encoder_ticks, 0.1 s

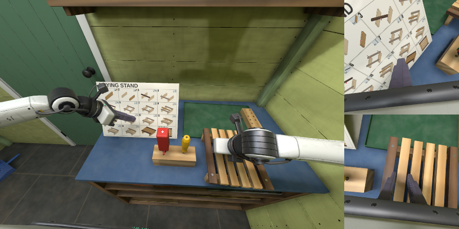R joints 76 51 -95 133 -133 83 87, 418 -177 891, 43 0 -90, -1 -100 0, 32. L joints 83 73 -93 117 -100 43 5, 510 232 952, 48 -41 -77, -65 -76 0, 0. Torso joints 386. Base. Head 5 45. Camera 151 7 1357, 71 6 -71, 9 -100 0
2911,2631,970,3567,533,2988,3033,32,2995,2878,984,3376,914,2534,2104,0,386,0,0,2048,2106,2559

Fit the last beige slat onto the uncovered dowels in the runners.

2919,2632,979,3572,548,2996,3031,32,2995,2878,984,3376,914,2533,2104,0,386,0,0,2048,2106,2559
